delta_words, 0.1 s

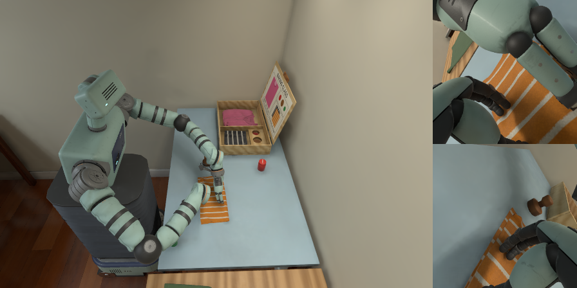R -43 1027 683, 14 99 1, -6 0 100, 47, tips 12 9 104, 18 69 105, 3 69 105. L 36 1028 691, 17 99 2, -10 0 100, 47, tips 13 -9 105, 18 -69 105, 3 -69 106. Base. Camera 1042, 1 70 72, 100 -2 0

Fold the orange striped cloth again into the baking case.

R right 1 down 1 close 14t501512499i499493499m500496499 L down 4 away 1 tipaway 0 close 15t500487499i500508500m500505499
